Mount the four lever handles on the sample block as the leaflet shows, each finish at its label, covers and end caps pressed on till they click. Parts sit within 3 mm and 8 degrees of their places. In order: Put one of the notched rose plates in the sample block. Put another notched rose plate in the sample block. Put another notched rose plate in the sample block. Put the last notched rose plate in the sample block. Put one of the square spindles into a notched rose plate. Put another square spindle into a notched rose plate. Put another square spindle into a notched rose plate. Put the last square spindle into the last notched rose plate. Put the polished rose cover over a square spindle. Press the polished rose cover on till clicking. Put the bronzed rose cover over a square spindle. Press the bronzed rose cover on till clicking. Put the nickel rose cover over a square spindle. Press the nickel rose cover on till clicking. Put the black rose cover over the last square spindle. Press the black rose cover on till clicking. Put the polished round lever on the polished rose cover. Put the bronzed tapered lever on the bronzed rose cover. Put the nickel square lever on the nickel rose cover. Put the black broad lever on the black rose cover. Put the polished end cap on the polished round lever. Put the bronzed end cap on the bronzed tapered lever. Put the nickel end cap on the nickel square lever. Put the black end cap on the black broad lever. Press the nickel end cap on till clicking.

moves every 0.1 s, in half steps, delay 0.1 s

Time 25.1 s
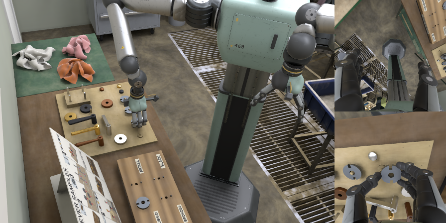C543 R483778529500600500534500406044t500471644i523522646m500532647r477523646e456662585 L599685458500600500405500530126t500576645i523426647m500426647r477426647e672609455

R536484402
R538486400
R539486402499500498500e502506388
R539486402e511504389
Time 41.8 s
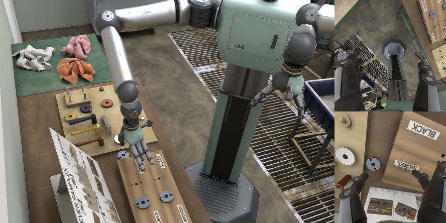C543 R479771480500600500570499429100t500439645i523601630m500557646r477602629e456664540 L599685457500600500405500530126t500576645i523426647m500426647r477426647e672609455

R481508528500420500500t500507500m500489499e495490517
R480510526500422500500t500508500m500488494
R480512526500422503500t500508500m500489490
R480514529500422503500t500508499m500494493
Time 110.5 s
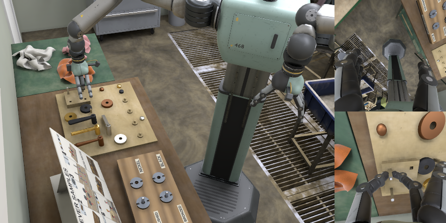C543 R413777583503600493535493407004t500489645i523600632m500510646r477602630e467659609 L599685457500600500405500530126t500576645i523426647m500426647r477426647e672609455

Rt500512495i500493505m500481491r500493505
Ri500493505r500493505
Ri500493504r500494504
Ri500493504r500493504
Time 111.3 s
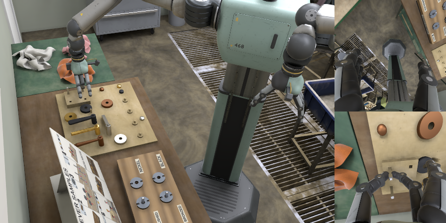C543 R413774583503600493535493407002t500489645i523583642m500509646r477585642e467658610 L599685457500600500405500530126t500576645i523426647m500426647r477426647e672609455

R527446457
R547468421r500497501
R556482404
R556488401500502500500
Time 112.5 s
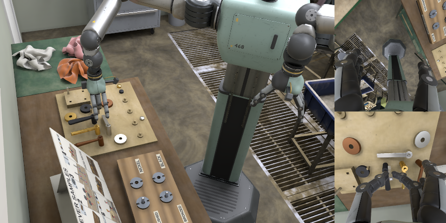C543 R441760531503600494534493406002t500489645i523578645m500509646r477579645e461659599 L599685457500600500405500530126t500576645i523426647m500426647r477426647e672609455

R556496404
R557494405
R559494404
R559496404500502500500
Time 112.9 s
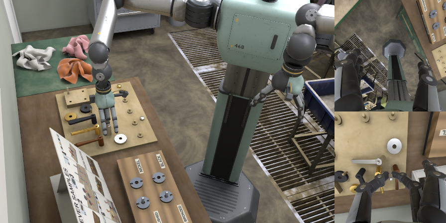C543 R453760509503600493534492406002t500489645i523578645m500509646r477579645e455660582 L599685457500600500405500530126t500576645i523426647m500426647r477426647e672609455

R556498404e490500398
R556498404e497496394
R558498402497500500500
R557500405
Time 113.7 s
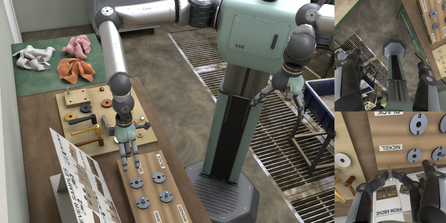C543 R477760466503600493533492406002t500489645i523578645m500509646r477579645e456662537 L599685457500600500405500530126t500576645i523426647m500426647r477426647e672609455

R545510425
R531514447
R517520476
R506518495
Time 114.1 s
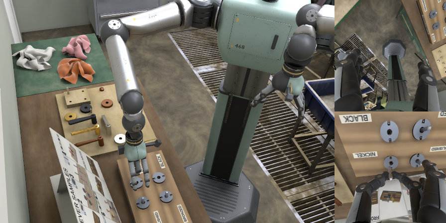C543 R486763450503600493533492406002t500489645i523578645m500509646r477579645e463663520 L600685457500600501405500530126t500576645i523426647m500426647r477426647e672609455

R501514504
R501508504
hold
hold
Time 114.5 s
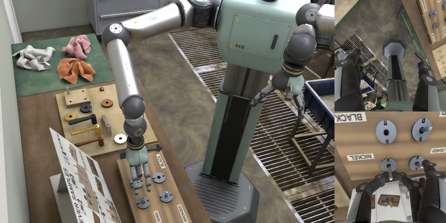C543 R486766449503600493533492406002t500489645i523578645m500509646r477579645e464665518 L599685457500600500405500530126t500576645i523426647m500426647r477426647e672609455

R503498500
hold
hold
hold
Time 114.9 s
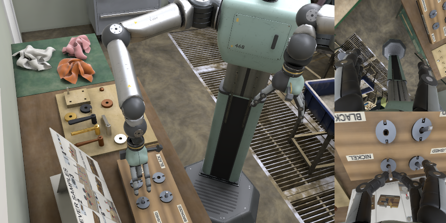C543 R486767449503600492533492406002t500489645i523578645m500509646r477579645e464665518 L599685457500600500405500530126t500576645i523426647m500426647r477426647e672609455

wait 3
R500500503500502500500
R500504503
R501508504
R503510503
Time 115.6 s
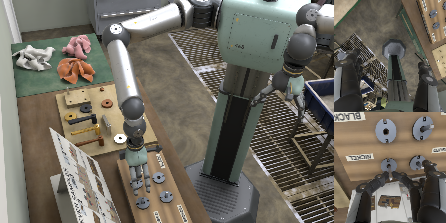C543 R486768449503600492532492406002t500489645i523578645m500509646r477579645e464666518 L599685457500600500405500530126t500576645i523426647m500426647r477426647e672609455

R501512502
R503512500
hold
R501500502
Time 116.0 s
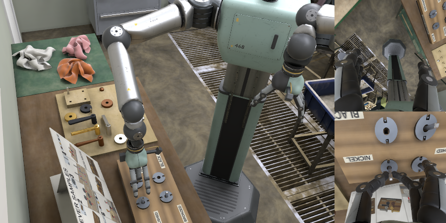C543 R486770449503600493532492406002t500489645i523578645m500509646r477579645e465667518 L599685457500600500405500530126t500576645i523426647m500426647r477426647e672609455

hold
hold
R503498503
hold
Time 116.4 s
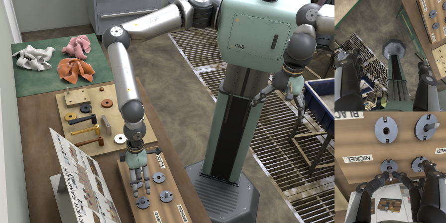C543 R486771449503600492532492406002t500489645i523578645m500509646r477579645e465667518 L599685457500600500405500530126t500576645i523426647m500426647r477426647e672609455

R501502502
R501510502
R503518503
R501520502
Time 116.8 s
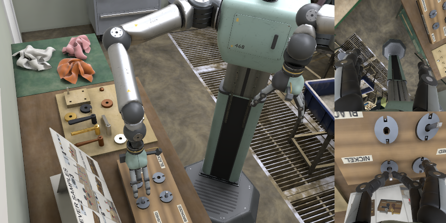C543 R486772449503600493532492406002t500489645i523578645m500509646r477579645e465668518 L599685457500600500405500530126t500576645i523426647m500426647r477426647e672609455

R501516502
R501510502
R501504502
hold
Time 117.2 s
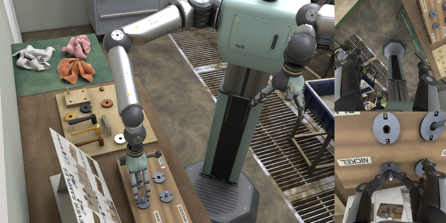C543 R486775449503600493532492406002t500489645i523578645m500509646r477579645e466670517 L600685457500600500405500530126t500576645i523426647m500426647r477426647e672609455

hold
hold
Rt500506497m500490496
Rt500500501m500499500
Rt500499500m500501500
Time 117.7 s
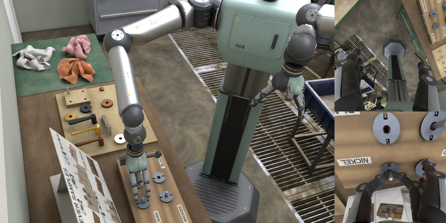C543 R486775449503600493532492406003t500489644i523578645m500510647r477579645e466670517 L600685457500600500405500530126t500576645i523426647m500426647r477426647e672609455

Rt500499500
Rt500498500m500500499
Rm500500499
Rt500493500i500502499m500504499r500502499
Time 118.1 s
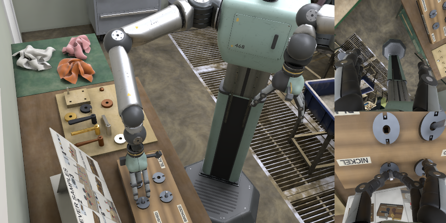C543 R486776449503600493532492406006t500489644i523578645m500512647r477579645e466670517 L600685457500600500405500530126t500576645i523426647m500426647r477426647e672609455

Rt500492501i500513493m500505500r500512494
Rt500491501i500516491r500517490
Rt500491502i500516490m500502501r500516490
Rt500491502i500513491r500512491
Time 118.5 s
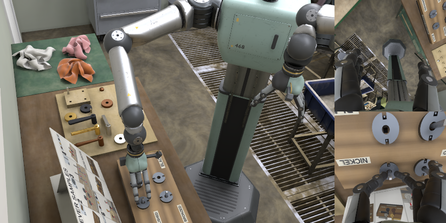C543 R486776448503600492532492406014t500484644i523590639m500516646r477591638e466670517 L600685457500600501405500530126t500576645i523426647m500426647r477426647e672609455

Ri500509493r500508494
Rt500493502i500506495r500505496
hold
Rr500501499
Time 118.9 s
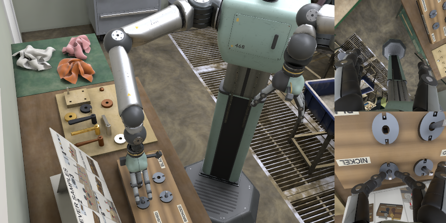C543 R486775448503600492532492406018t500481644i523602630m500517647r477602630e466670517 L600685457500600500405500530126t500576645i523426647m500426647r477426647e672609455

R501494504t500492502m500502500
R501482504
R498462507t500496501r500502498
R493440513t500503500e487470513
R478444536t500505499e478466530
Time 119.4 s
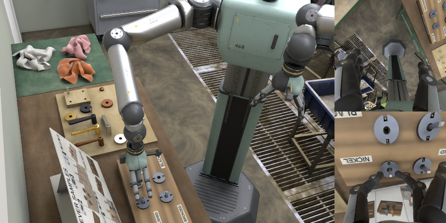C543 R486772449503600492532492406026t500475646i523602630m500519647r477601631e465668518 L599685457500600501405500530126t500576645i523426647m500426647r477426647e672609455

R456464566
R441484586
R435490591
R436492590
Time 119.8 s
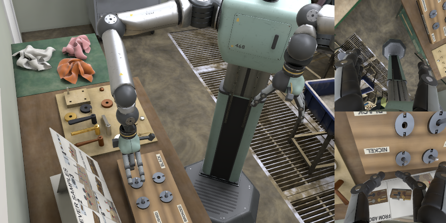C543 R477764462503600492532492406022t500479645i523602630m500519647r477601631e458663532 L600685457500600501405500530126t500576645i523426647m500426647r477426647e672609455

R437494591501500502500
R437496591
R441496589
R437496591
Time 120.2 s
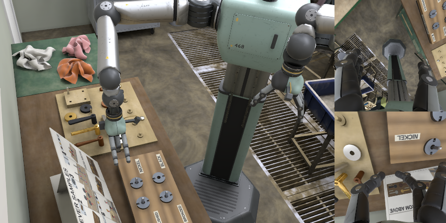C543 R463763481503600492532492406022t500479645i523602630m500519647r477601631e453661553 L599685457500600501405500530126t500576645i523426647m500426647r477426647e672609455

R436498593500498500500
R437498591
R439498593
R441500589501500502500
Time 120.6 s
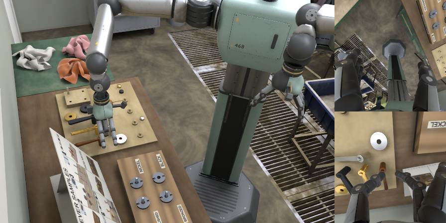C543 R449762501503600492533491406022t500479645i523602630m500519647r477601631e453660573 L599685457500600501405500530126t500576645i523426647m500426647r477426647e672609455

R441500589
R437500591e518498557
R439500590e519502552
R439500593e515504547
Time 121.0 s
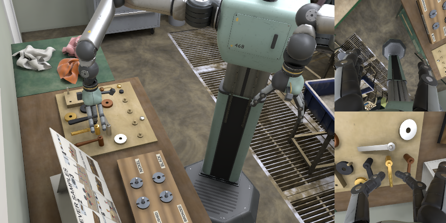C543 R436763520503600492533492406022t500479645i523602630m500519647r477601631e457659588 L599685457500600501405500530126t500576645i523426647m500426647r477426647e672609455

R440500592
R439502590
R439502590501498502500
R439502590
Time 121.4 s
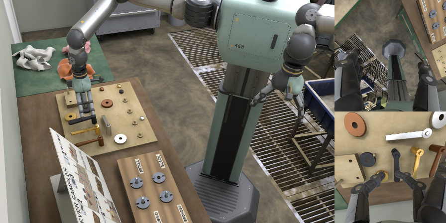C543 R422764541503600492533491406022t500479645i523602630m500519647r477601631e461659598 L599685457500600500405500530126t500576645i523426647m500426647r477426647e672609455

R439504590
R439506590500500500500
R440506592
R445506582
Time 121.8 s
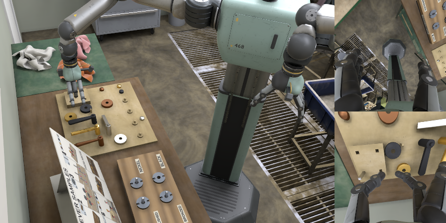C543 R408765560503600492534491406022t500479645i523602630m500519647r477601631e462658600 L599685457500600500405500530126t500576645i523426647m500426647r477426647e672609455

R459508564
R471506544501500502500
R483506529
R491506518
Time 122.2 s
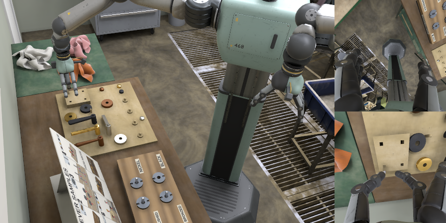C543 R398767575503600492534491406022t500479645i523602630m500519647r477601631e460658597 L599685457500600500405500530126t500576645i523426647m500426647r477426647e672609455

R498504510
hold
hold
hold
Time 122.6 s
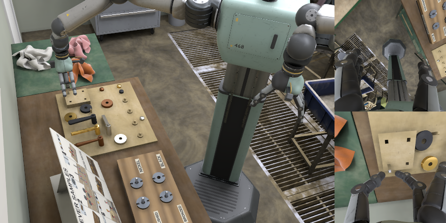C543 R397769577503600492534492406022t500479645i523602630m500519647r477601631e459659595 L599685457500600500405500530126t500576645i523426647m500426647r477426647e672609455

R500514503502498499500
R498530504
R498532501501498502500
R501526502
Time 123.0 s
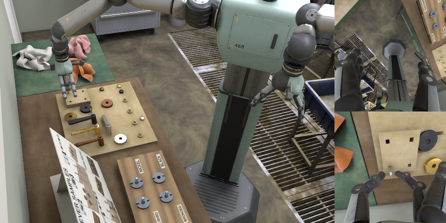C543 R396773577504600493535493407022t500479645i523602630m500519647r477601631e458660592 L599685457500600500405500530126t500576645i523426647m500426647r477426647e672609455

R503518500
R503508500
R504502502500500500500
hold
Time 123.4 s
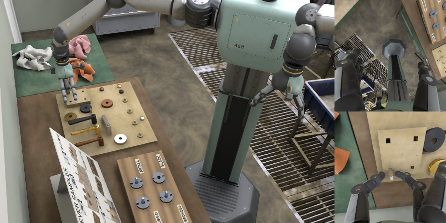C543 R396777577503600494535493407022t500479645i523602630m500519647r477601631e457661590 L599685457500600500405500530126t500576645i523426647m500426647r477426647e672609455

hold
Rt500502500m500497500r500502498
Rt500505500m500494500
Rt500505500
Rt500505500m500494500r500502498
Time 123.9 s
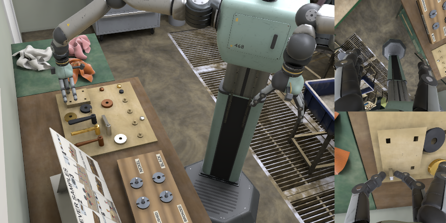C543 R396777577503600494535493407016t500482645i523602630m500515647r477601631e457661589 L599685457500600500405500530126t500576645i523426647m500426647r477426647e672609455

Rt500505500m500494500
Rt500505500m500494500
Rt500505500m500493499
Rt500501500m500497499
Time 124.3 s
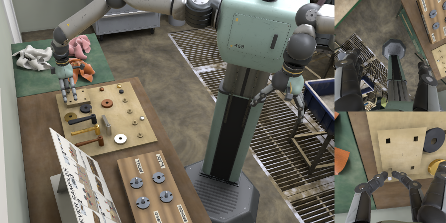C543 R396777577503600494535493407006t500487645i523602630m500510648r477600631e457661589 L599685457500600500405500530126t500576645i523426647m500426647r477426647e672609455

Rt500505497i500499500m500490495r500501499
Rt500510495i500496503m500484492r500498501
Rt500513494i500494505m500480490r500495504
Ri500494505r500494505
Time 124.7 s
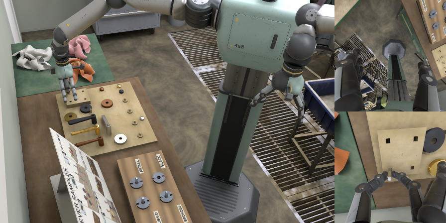C543 R396777577503600494535493407003t500488645i523600631m500508647r477597634e457661589 L599685457500600500405500530126t500576645i523426647m500426647r477426647e672609455

Ri500494505r500495503
Ri500493505r500497502
Ri500493504r500498502
R503494503i500493504r500495503
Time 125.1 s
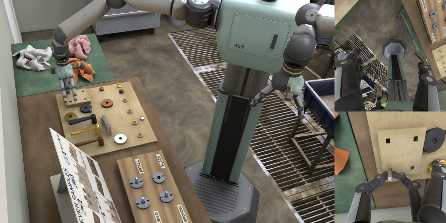C543 R396777577503600494535493407003t500488645i523592638m500508647r477590639e457661589 L599685457500600500405500530126t500576645i523426647m500426647r477426647e672609455

R503486503i500493504r500497502
R503472500i500493504m500480490r500499500
R507450499i500493504
R515434493i500494503
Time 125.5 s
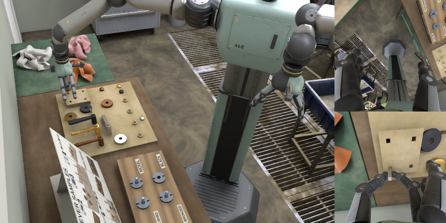C543 R396773577503600494535493407003t500488645i523583642m500508647r477584643e458660591 L599685457500600501405500530126t500576645i523426647m500426647r477426647e672609455

R545444469
R574468446
R587480430e521494542
R589486429499502498500e518504532
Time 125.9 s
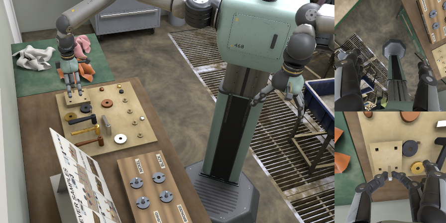C543 R407764569503600494535493407002t500488645i523579645m500508647r477583643e463656602 L599685458500600500405500530126t500576645i523426647m500426647r477426647e672609455

R586490428
R586492428
R586492428
R585492427
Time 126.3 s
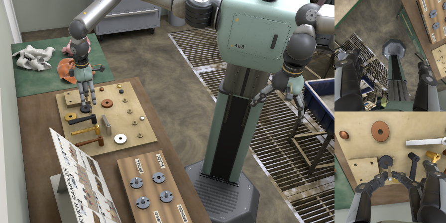C543 R425762552503600494535493406002t500488645i523579645m500508647r477583643e466656607 L599685457500600501405500530126t500576645i523426647m500426647r477426647e672609455

R584494425
R585494424499502498500e483510473
R582494424e482512465
R581494422
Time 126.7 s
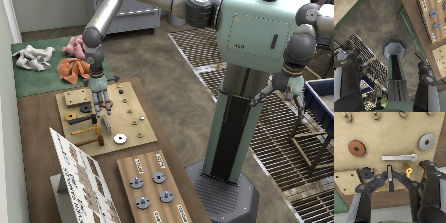C543 R443761536503600493534493406002t500488645i523579645m500508647r477583643e464657604 L599685457500600500405500530126t500576645i523426647m500426647r477426647e672609455

R581496422
R581496419497500500500
R577496420
R579496419
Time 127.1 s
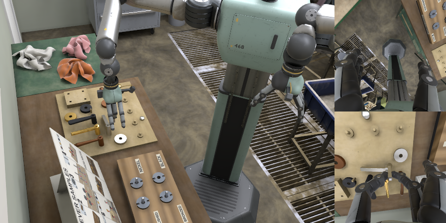C543 R460760518503600493533492406002t500488645i523579645m500508647r477583643e458659592 L599685457500600500405500530126t500576645i523426647m500426647r477426647e672609455

R579496416500502500500
R576496419
R575496414e488506392
R576498413497500500500e497500382
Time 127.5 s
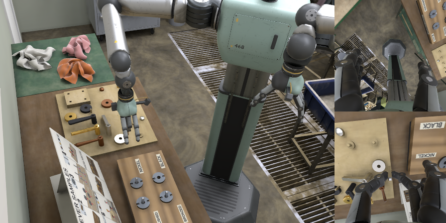C543 R476760500503600493533493406002t500488645i523579645m500508647r477583643e453661572 L599685457500600500405500530126t500576645i523426647m500426647r477426647e672609455

R572498414e505504385
R570498415e514508386
R570500415
R569500411499502498500
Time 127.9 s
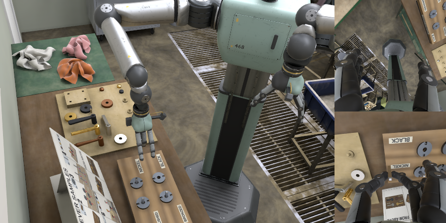C543 R491760480503600493533492406002t500488645i523579645m500508647r477583643e454662547 L599685457500600500405500530126t500576645i523426647m500426647r477426647e672609455

R568504412
R565506412
R550510431
R538514452
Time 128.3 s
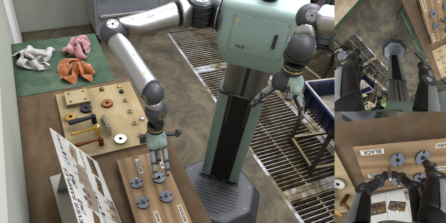C543 R504761461503600493532492405002t500488644i523579645m500508647r477583643e461664524 L599685457500600500405500530126t500576645i523426647m500426647r477426647e672609455

R518518478
R506520495e512508483
R500514503
R500508503
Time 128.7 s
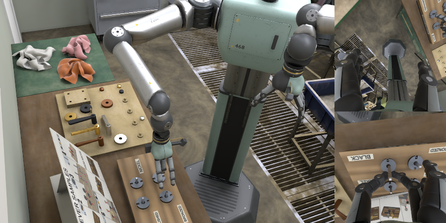C543 R508766456503600493532492405002t500488644i523579645m500508647r477583643e466667516 L600685457500600500405500530126t500576645i523426647m500426647r477426647e672609455

hold
hold
hold
hold
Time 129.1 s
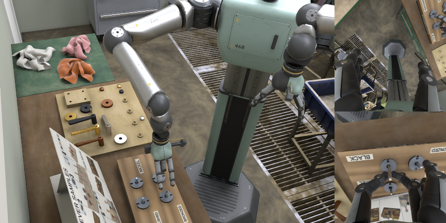C543 R508767456503600492532492406002t500488644i523579645m500508647r477583643e466667516 L600685457500600501405500530126t500576645i523426647m500426647r477426647e672609455

hold
hold
hold
R500498503
hold
hold
R501498502
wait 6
R501502502501500502500
R501506502503500503500
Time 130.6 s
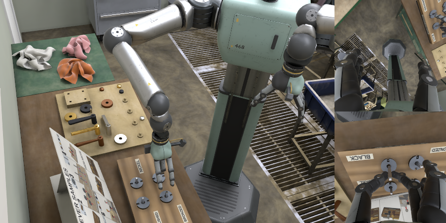C543 R507767456503600492532492406002t500488644i523579645m500508647r477583643e466667516 L599685457500600500405500530126t500576645i523426647m500426647r477426647e672609455

R501510502
R503510500
R501512502
R501512504
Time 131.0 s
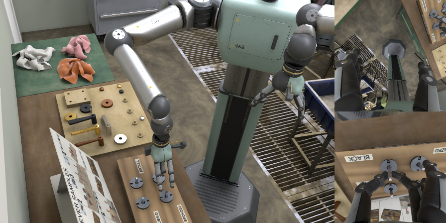C543 R508769456502600494532493405002t500488644i523579645m500508647r477583643e467668515 L600685457500600501405500530126t500576645i523426647m500426647r477426647e672609455

hold
R501500502
hold
hold
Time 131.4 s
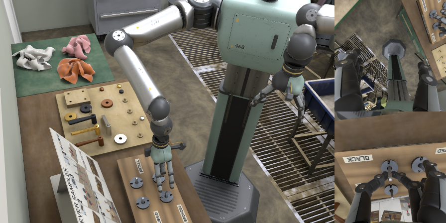C543 R507771456502600493532493405002t500488644i523579645m500508647r477583643e467669515 L599685457500600500405500530126t500576645i523426647m500426647r477426647e672609455

R503506503
R503516503
R501522502
R501520502
